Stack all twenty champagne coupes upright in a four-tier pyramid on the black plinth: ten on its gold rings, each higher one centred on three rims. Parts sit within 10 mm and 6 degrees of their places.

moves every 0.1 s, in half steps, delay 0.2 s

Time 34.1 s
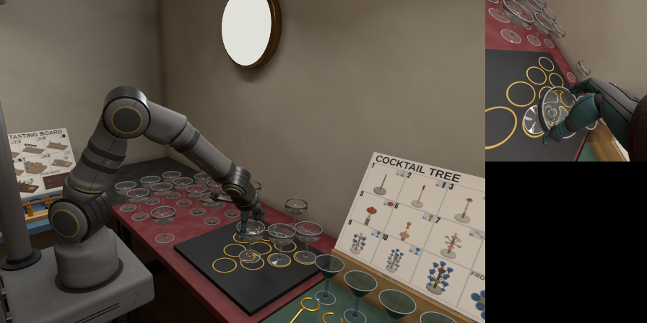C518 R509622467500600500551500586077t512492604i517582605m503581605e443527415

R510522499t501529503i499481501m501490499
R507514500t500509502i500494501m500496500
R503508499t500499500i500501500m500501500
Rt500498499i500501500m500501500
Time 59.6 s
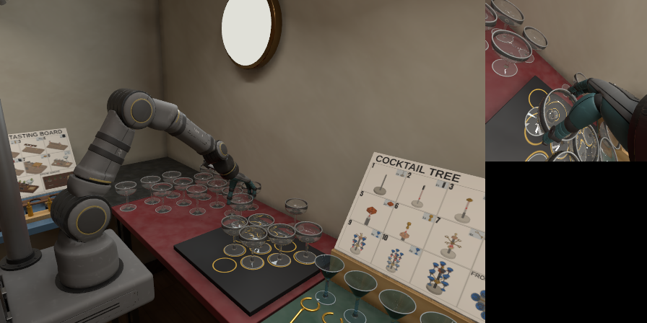C518 R502618510500600499584500555077t513492604i518581605m503581605e436530443

hold
hold
hold
hold
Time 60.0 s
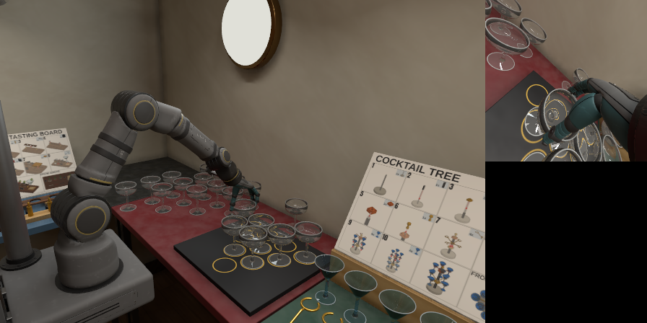C518 R503622507500600500584500555077t513491604i518580605m503581605e437531444

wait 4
R501508494499500502500
R504518489496500502500
R505524487
R503522490t500527503i499481500m501487499
R501514494t500509502i499494501m500496500
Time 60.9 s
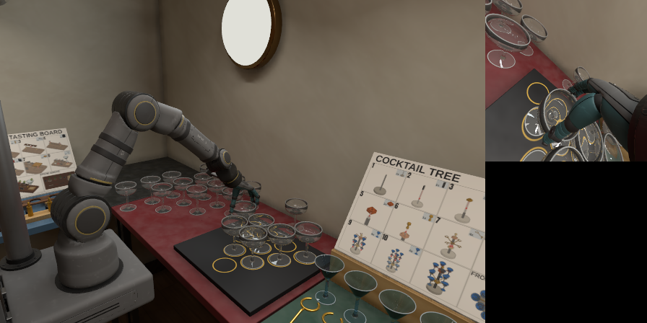C518 R503624506499600498584501555077t513491604i518580605m503581605e438532444

R499508497t500499500i500501500m500501500
Rt500499499
Rt500499499i500502500m500502500
Rt500498499i500502500m500502500
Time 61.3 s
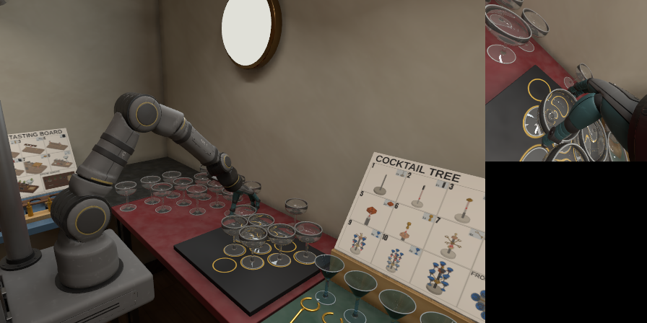C518 R503627505499600498584502555080t513488603i518582605m503582605e439532445

Rt500495497i500504500m500508500
Rt500494497i500510497m500510498
Rt500496498i500508497
Rt500499500m501504498
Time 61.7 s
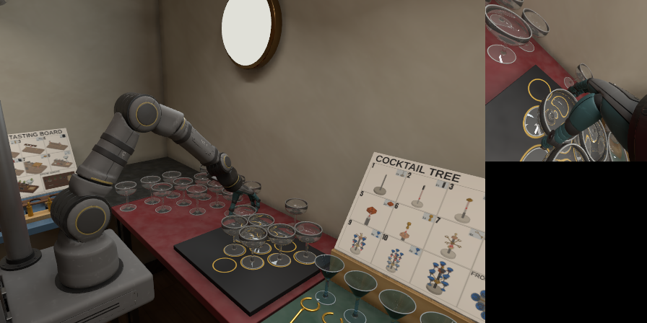C518 R503627505499600498584502555080t513485601i518587605m503589605e439532445

R501494498t500502501
R502472497503500499500
R500446496t500502501i499500500
R488432500503498499500
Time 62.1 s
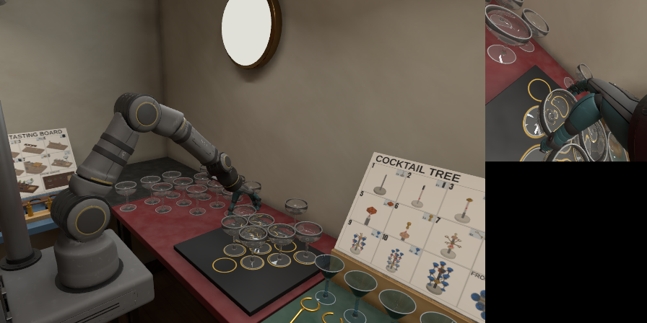C518 R503625505500600498584501555080t513485601i518593602m504593603e438532444

R472436509502496501500t500498499i500502499m500503499
R444452526502492501500
R419468541500490500500i500502499
R399484553500486500500
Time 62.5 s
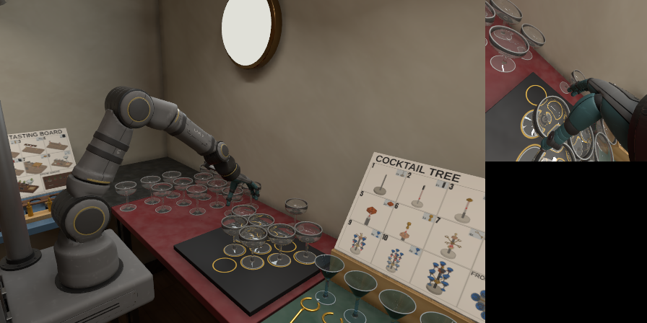C518 R499615507500600500582500557080t513484601i518594601m504595603e434527439

R388494558500486500500
R383500560500484500500
R380502560499484502500
R380502560500484500500
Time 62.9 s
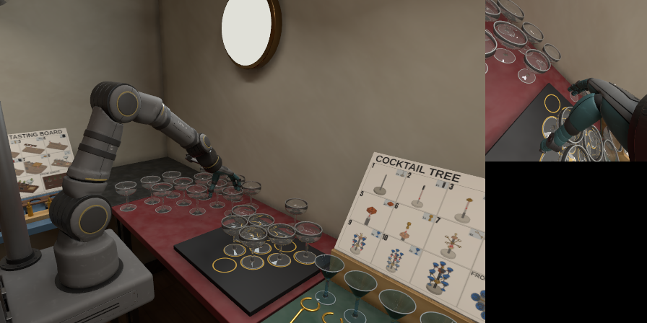C518 R483613515500600500578500562080t513483600i518595601m504596602e428526440

R381504559500484500500e476500514
R381504559500484500500
R381504559501484503500
R381504559501484503500
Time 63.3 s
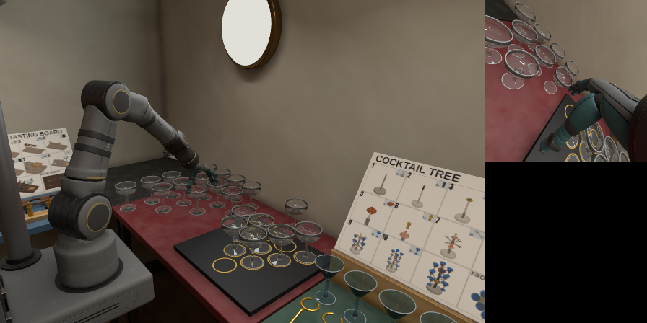C518 R460613527501600500571500570080t513483600i518595601m504596602e422525443

R380504560502486501500
R383504560500486500500
R383504560500486500500
R381504559500484500500
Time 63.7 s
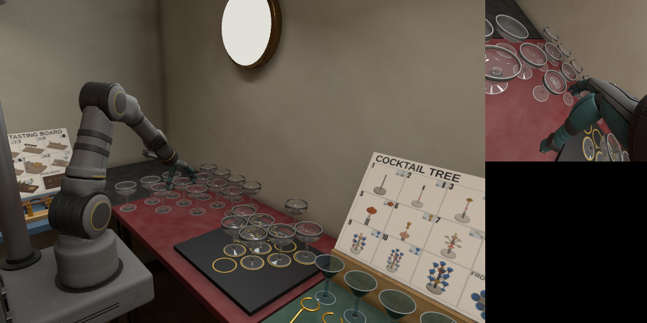C518 R439614537500600500565500576080t513483600i518595601m504596602e417527448

R381504559502484501500
R381502559502484501500
R383502560502484501500
R383504560500484500500
